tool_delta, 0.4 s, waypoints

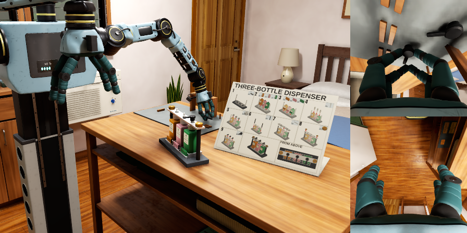R -195 166 691, 0 100 0, 74 0 67, 112, tips 19 -66 131, 19 66 131, -19 66 131, -19 -66 131. L 177 503 1574, 31 94 -14, 42 -1 91, 17, tips 18 16 130, 19 -17 131, -19 -5 126, -19 5 127. Base. Camera 548, 0 31 95, 100 -1 0

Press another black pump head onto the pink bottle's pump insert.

R500499500500500500500 L475419439513512557485t500478490i500533482m500520488r500480488 B500500500
